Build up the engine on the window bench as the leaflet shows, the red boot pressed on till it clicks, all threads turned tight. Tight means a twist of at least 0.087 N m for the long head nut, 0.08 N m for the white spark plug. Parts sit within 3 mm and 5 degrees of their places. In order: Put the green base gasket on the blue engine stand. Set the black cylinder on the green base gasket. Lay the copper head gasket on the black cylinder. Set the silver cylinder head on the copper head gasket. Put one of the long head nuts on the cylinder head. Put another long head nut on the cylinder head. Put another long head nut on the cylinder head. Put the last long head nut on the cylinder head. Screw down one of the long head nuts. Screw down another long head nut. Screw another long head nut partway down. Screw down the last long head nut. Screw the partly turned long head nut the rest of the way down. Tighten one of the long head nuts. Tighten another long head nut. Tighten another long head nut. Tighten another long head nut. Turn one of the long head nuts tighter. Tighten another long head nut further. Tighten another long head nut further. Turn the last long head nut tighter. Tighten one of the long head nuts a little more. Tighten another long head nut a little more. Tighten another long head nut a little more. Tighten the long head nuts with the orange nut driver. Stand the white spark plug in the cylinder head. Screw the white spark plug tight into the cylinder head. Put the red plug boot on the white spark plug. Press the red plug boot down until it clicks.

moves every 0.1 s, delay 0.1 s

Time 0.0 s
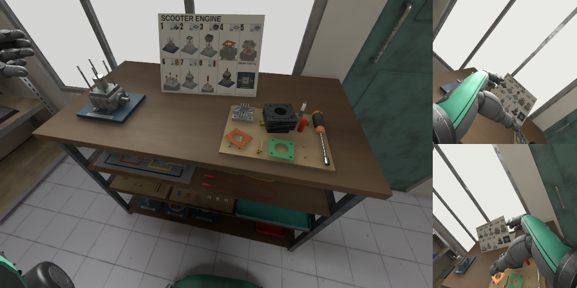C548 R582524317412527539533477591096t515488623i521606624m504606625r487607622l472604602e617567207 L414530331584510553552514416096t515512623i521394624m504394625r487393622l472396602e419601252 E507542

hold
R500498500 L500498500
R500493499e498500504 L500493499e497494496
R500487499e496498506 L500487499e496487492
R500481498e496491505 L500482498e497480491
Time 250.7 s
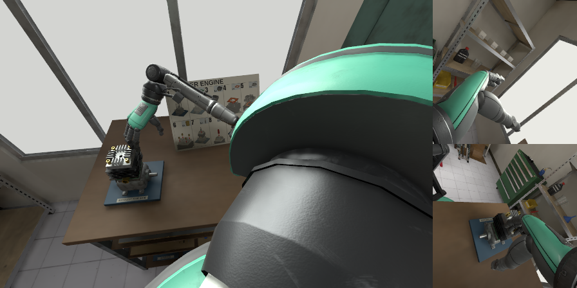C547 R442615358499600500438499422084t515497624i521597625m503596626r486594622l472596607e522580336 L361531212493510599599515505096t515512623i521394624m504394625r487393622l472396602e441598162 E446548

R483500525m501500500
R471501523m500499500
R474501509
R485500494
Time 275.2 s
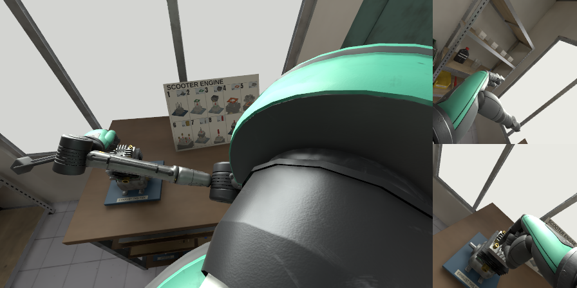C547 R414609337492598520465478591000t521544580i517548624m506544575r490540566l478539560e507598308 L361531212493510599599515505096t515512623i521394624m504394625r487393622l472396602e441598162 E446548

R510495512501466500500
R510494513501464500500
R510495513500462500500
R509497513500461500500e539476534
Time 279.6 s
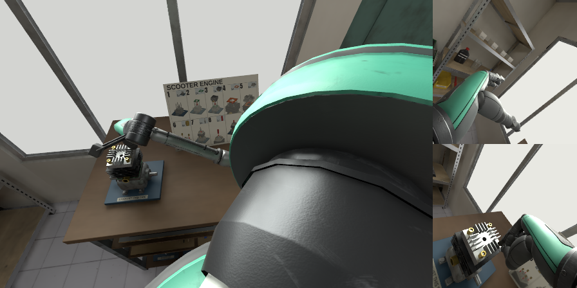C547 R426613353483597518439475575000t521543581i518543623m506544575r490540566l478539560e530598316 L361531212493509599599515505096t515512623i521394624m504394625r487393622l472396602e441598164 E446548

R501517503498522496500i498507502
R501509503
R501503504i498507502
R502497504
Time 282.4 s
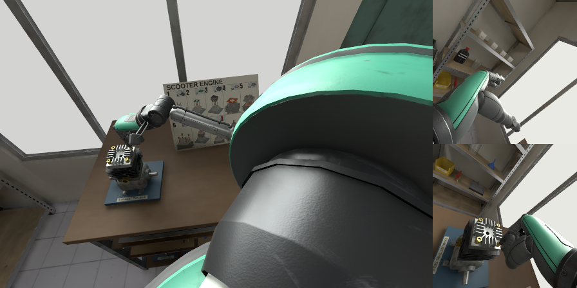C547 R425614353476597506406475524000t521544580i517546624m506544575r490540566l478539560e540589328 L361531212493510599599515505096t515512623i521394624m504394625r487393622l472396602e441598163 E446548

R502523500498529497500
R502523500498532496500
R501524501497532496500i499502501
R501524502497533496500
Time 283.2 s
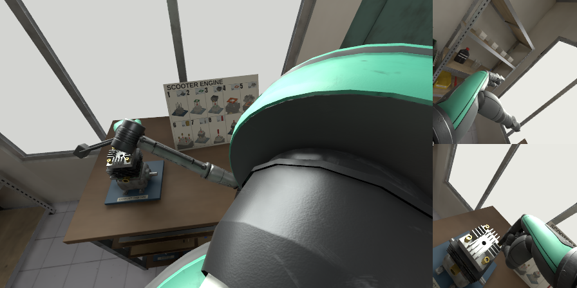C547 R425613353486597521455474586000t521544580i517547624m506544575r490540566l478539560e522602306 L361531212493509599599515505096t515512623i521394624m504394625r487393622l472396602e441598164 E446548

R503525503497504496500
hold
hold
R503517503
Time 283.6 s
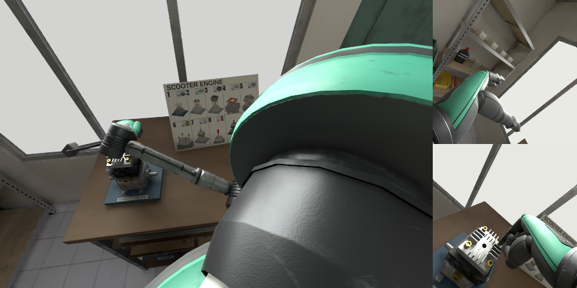C547 R425613352488597523465474590000t521544580i517547624m506544575r490540566l478539560e518603304 L361531212493509599599515505096t515512623i521394624m504394625r487393622l472396602e441598164 E446548

R503510504497501495500
R502504504
R503498503
R503494502
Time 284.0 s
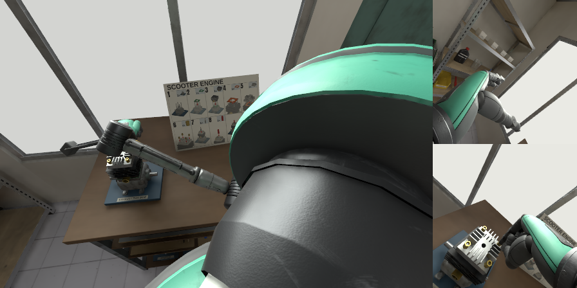C547 R426612352491597521465477591000t521544580i517547624m506544575r490540566l478539560e517602303 L361531212493510599599514505096t515512623i521394624m504394625r487393622l472396602e441598163 E446548

R501490501
R500492500i500499500
hold
hold
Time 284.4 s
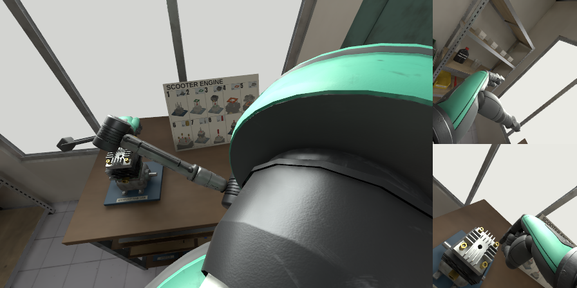C547 R426610352492598520465478591000t521544580i517549625m506544575r490540566l478539560e516602304 L361531212493510599599515505096t515512623i521394624m504394625r487393622l472396602e441598162 E446548

hold
R497498500500488500500
R494496500501475500500
R492496501501467500500
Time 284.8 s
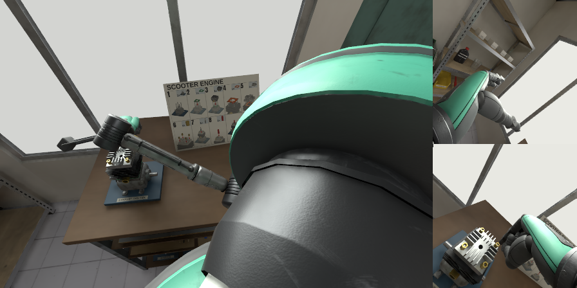C547 R426609352491598520459478589000t521544580i517547624m506544575r490540566l478539560e517602305 L361531212493510599599515505096t515512623i521394624m504394625r487393622l472396602e441598162 E446548

R490495501500463501500
R490495501500461501500
R489496500500461501500
R489497500500462501500
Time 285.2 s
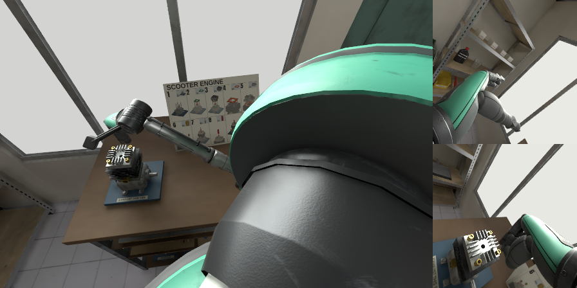C547 R421608352483598513420478556000t521544580i517547624m506544575r490540566l478539560e526598315 L361531212493510599599515505096t515512623i521394624m504394625r487393622l472396602e441598162 E446548

R489499501500462500500
R489500501500462500500
R489502501500462501500
R488503501500462501500
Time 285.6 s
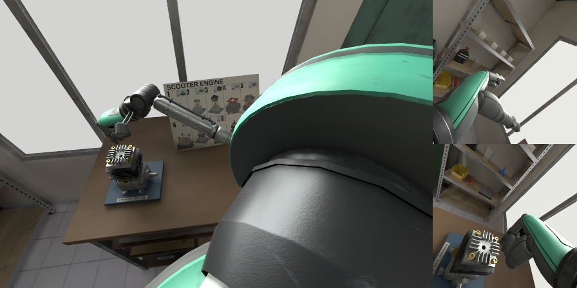C547 R417608351480598501402479504000t521544580i517547624m506544575r490540566l478539560e527589327 L361531212493510599599515505096t515512623i521394624m504394625r487393622l472396602e441598162 E446548

R488504501500464501500
R490503499500470501500
R492502499500476500500
R496501500500486500500
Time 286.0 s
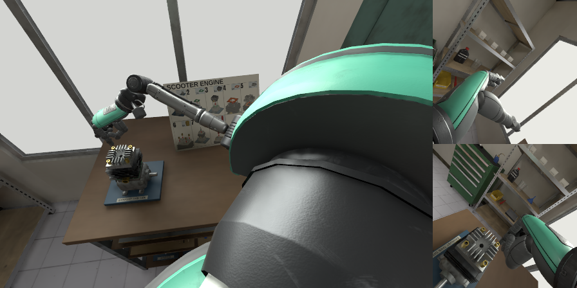C547 R412610351480598490413478455000t521544580i517547624m506544575r490540566l478539560e515582333 L361531212493510599599515505096t515512623i521394624m504394625r487393622l472396602e441598162 E446548

hold
hold
R501499500
hold
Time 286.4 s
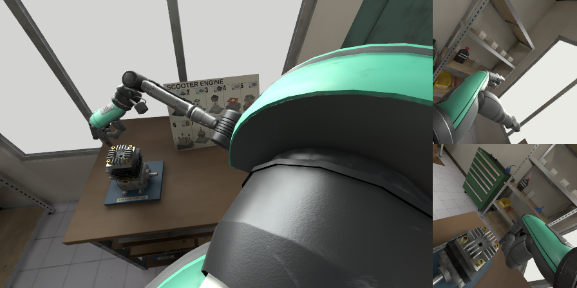C547 R411610351482598488420478445000t521544580i517547624m506544575r490540566l478539560e510579333 L361531212493510599599515505096t515512623i521394624m504394625r487393622l472396602e441598162 E446548

hold
R500504500
R501508499
R501509499
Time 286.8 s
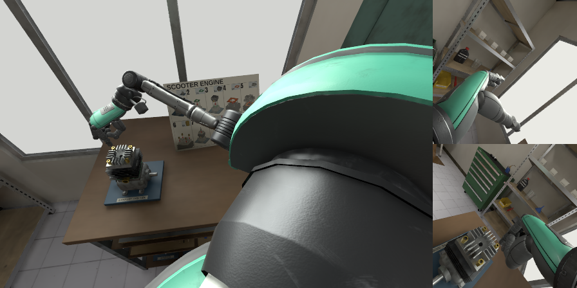C547 R412610351482598488419478445000t521544580i517547624m506544575r490540566l478539560e510579333 L361531212493510599599515505096t515512623i521394624m504394625r487393622l472396602e441598162 E446548

R500509500
R500509500500500499500
R500512500
R500517500i500502501
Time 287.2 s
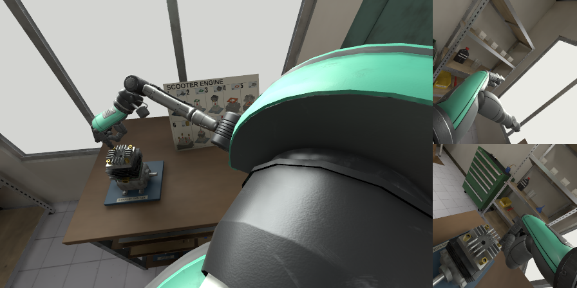C547 R411613351481598488419478445000t521544580i517546624m506544575r490540566l478539560e509580333 L361531212493510599599515505096t515512623i521394624m504394625r487393622l472396602e441598163 E446548

R501521500
R502522500
R502522501i499505502
hold
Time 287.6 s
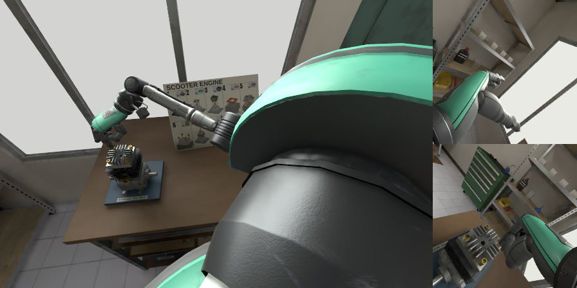C547 R410613352480597488420477445000t521544580i518545624m506544575r490540566l478539560e508580333 L361531212493510599599515505096t515512623i521394624m504394625r487393622l472396602e441598163 E446548

Ri499506502
R501522500500501497500
R500522500499505497500
R500522501499510497500i499507502
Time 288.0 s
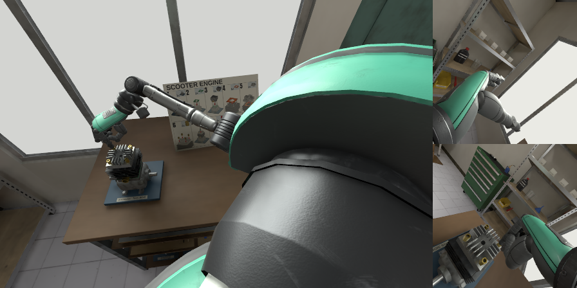C547 R410613352480597488419477446000t521544580i518545624m506544575r490540566l478539560e508580333 L361531212493510599599515505096t515512623i521394624m504394625r487393622l472396602e441598163 E446548

R501522501500516498500i499508503
R501522501500521498500i498509503
R501521501499525497500i498508503
R502521501499528497500i498509503e522518486
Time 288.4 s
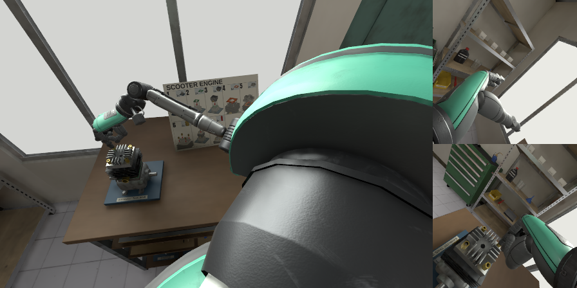C547 R410613352477597493409476465000t521544580i518545623m506544575r490540566l478539560e515584332 L361531212493510599599515505096t515512623i521394624m504394625r487393622l472396602e440598163 E446548

R501521501499529498500
R501521501499529498500i498509503
R501521501498529498500
R501521501498530497500i498510503
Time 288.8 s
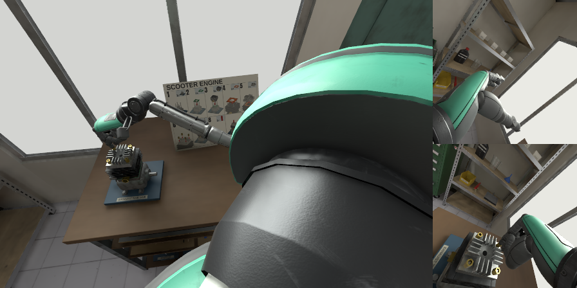C547 R411613352476597502403476505000t521544580i518546624m506544575r490540566l478539560e522590327 L361531212493510599599515505096t515512623i521394624m504394625r487393622l472396602e440598163 E446548

R501522500498530497500
R501522500499530497500
R501522501498530496500
R500522501498530496500
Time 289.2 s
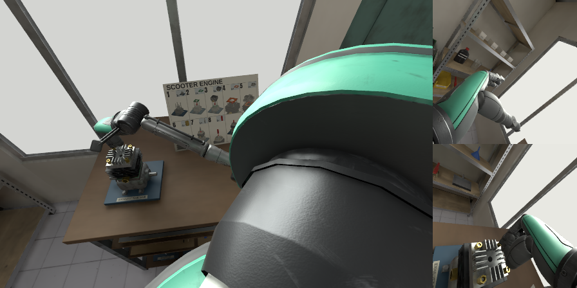C547 R411613352478597511415475546000t521544580i517548624m506544575r490540566l478539560e520597317 L361531212493510599599515505096t515512623i521394624m504394625r487393622l472396602e440598163 E446548

R500523501498529497500e482507478
R500523501497529497500e483501488
R500523501497530497500e481495499
R500523501497528497500e482492506
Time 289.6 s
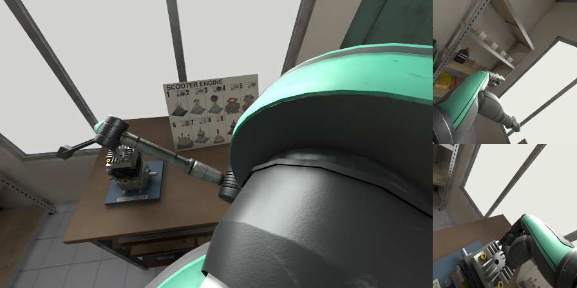C547 R411613351484597519442476578000t521544580i517549625m506544575r490540566l478539560e512600309 L361531212493509599599515505096t515512623i521394624m504394625r487393622l472396602e440598164 E446548

R500522502498518497500e489495505
Ri499506501e497499501
Ri499505501
hold
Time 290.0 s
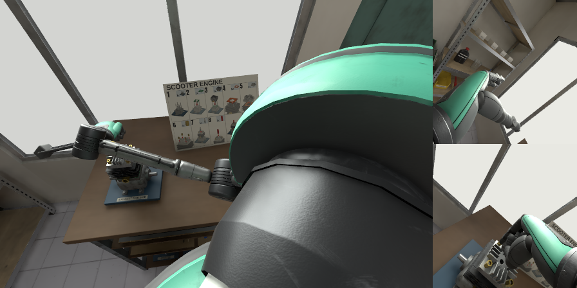C547 R411613351489597523465475590000t521544580i517549625m506544575r490540566l478539560e506597311 L361531212493509599599515505096t515512623i521394624m504394625r487393622l472396602e441598164 E446548

R501521503
R501515501i499504502
R501508499
R501502499498501497500
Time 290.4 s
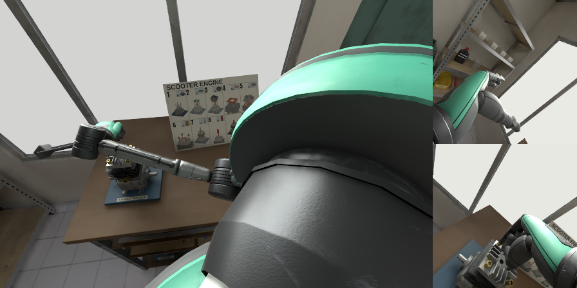C547 R411613351490597522465476591000t521544580i517551625m506544575r490540566l478539560e506597311 L361531212493510599599515505096t515512623i521394624m504394625r487393622l472396602e441598163 E446548

R501496501
R501492502
R501489500i500497499
R501493499i501495499
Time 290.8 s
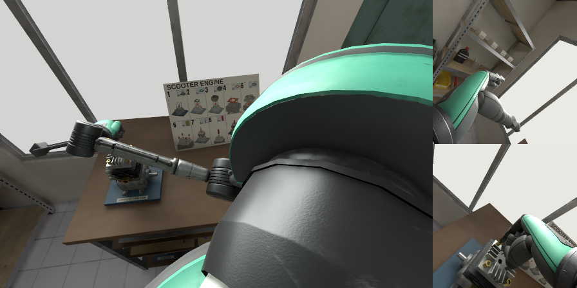C547 R413611350493598520465478591000t521544580i516554626m506544575r490540566l478539560e506596309 L361531212493510599599514505096t515512623i521394624m504394625r487393622l472396602e442598162 E446548

Ri501495499
hold
hold
hold
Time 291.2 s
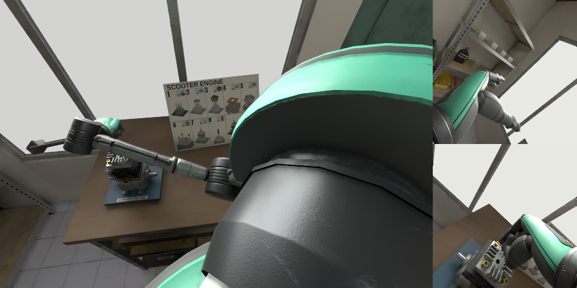C547 R413609350493598520465478591000t521544580i517548625m506544575r490540566l478539560e505596310 L361531212493510599599515505096t515512623i521394624m504394625r487393622l472396602e441598162 E446548

hold
R500499500500488500500
R500499501500475500500
R501499502500468501500
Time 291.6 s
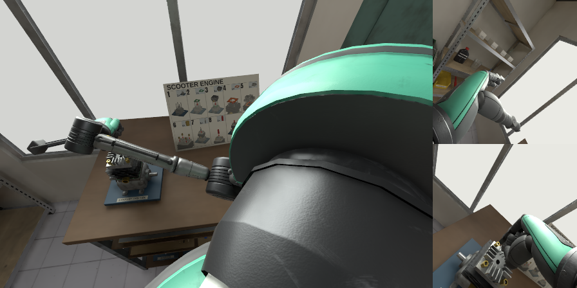C547 R412610350492598520459478589000t521544580i517548625m506544575r490540566l478539560e507596311 L361531212493510599599515505096t515512623i521394624m504394625r487393622l472396602e441598162 E446548

R502499503500465501500e534493525
R501499503500463501500
R500499502500463501500
R500499502500463501500
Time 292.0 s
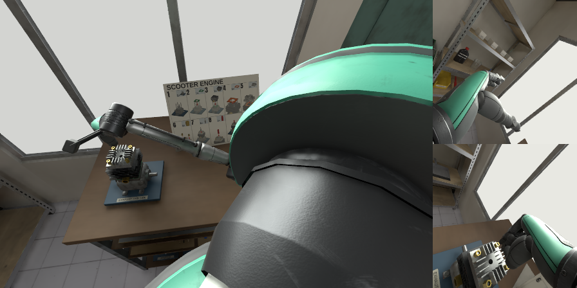C547 R412610350483598513421479558000t521544580i517548625m506544575r490540566l478539560e520594320 L361531212493510599599515505096t515512623i521394624m504394625r487393622l472396602e441598162 E446548

R499498502501463501500
R499498503500464501500
R500499503500466501500
R500499503500471501500
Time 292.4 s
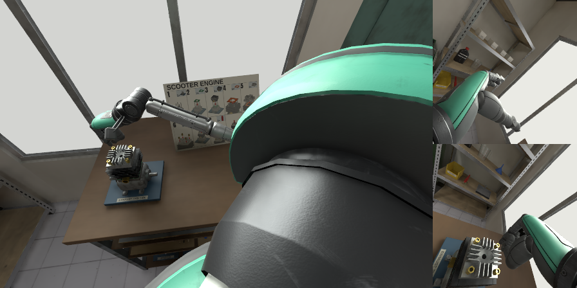C547 R412610351479598502403479509000t521544580i517548625m506544575r490540566l478539560e526585331 L361531212493510599599515505096t515512623i521394624m504394625r487393622l472396602e441598162 E446548

R499499502500477501500
R499499500499487500500
hold
hold
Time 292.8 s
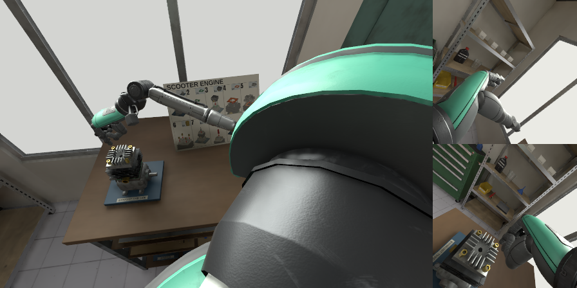C547 R412610351479598495405478476000t521544580i517548625m506544575r490540566l478539560e522581335 L361531212493510599599515505096t515512623i521394624m504394625r487393622l472396602e441598162 E446548

hold
R501504500
R500509500501500500500
R500510500
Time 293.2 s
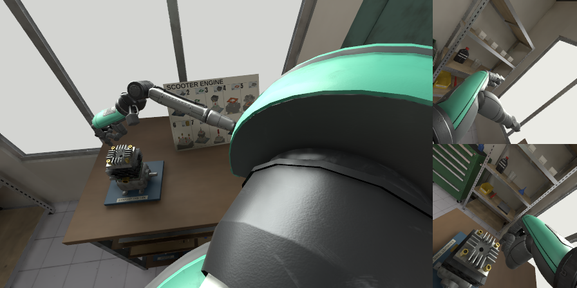C547 R412611351479598494405478476000t521544580i517548625m506544575r490540566l478539560e522581335 L361531212493510599599515505096t515512623i521394624m504394625r487393622l472396602e441598162 E446548

R500509500
R500510500
R501513500i500499500
R501518501
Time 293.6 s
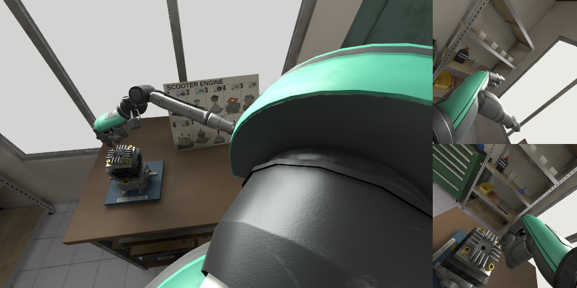C547 R412613351478597495406477476000t521544580i517547624m506544575r490540566l478539560e522582334 L361531212493510599599515505096t515512623i521394624m504394625r487393622l472396602e441598163 E446548

R501522501i500501500
R501523501
hold
Ri500501500
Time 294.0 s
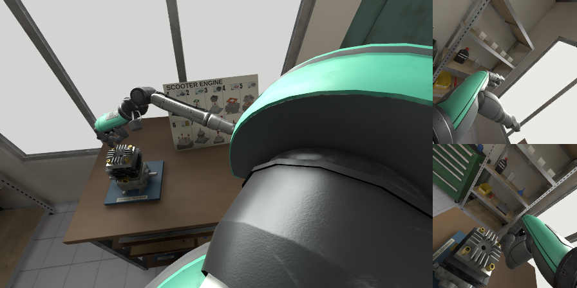C547 R411614352476597495406475476000t521544580i518546624m506544575r490540566l478539560e522583335 L361531212493510599599515505096t515512623i521394624m504394625r487393622l472396602e441598163 E446548

hold
R501523501i500501500
R500523501499504497500
R499522500499509497500
R500522500499515496500
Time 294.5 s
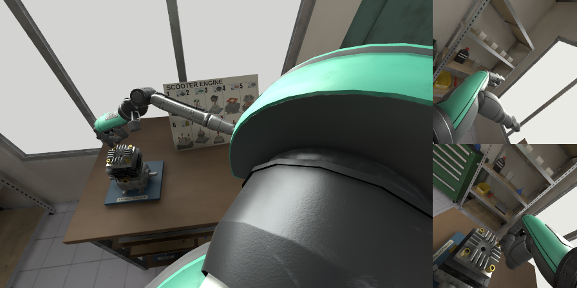C547 R411614352475597496405475480000t521543580i518544623m506544575r490540566l478539560e522583334 L361531212493510599599515505096t515512623i521394624m504394625r487393622l472396602e441598163 E446548

R501522500499519496500i499503501e509512489
R501523500499523497500
R501523500499526497500i499504501
R501523500499527497500
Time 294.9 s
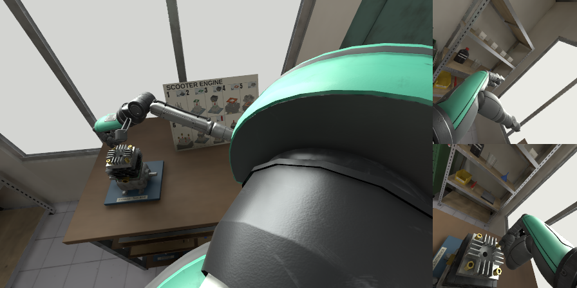C547 R410614352475597503404475510000t521543580i518544623m506544575r490540566l478539560e525586331 L361531212493510599599515505096t515512623i521394624m504394625r487393622l472396602e440598163 E446548

R501523500498527496500i499504501
R501523500498527496500i499505502
R501524501498527497500
R502524501498528497500i499506502
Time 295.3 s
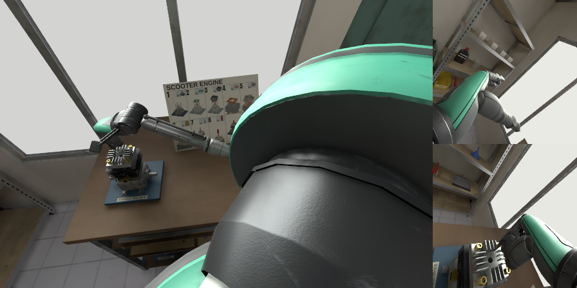C547 R411613352478597512415475546000t521543580i518545624m506544575r490540566l478539560e523593323 L361531212493510599599515505096t515512623i521394624m504394625r487393622l472396602e441598163 E446548

R502524501498528496500i498508502
R501525502498528496500i498508502
R501525503498528496500i498508502
R502525503497528496500e478503484
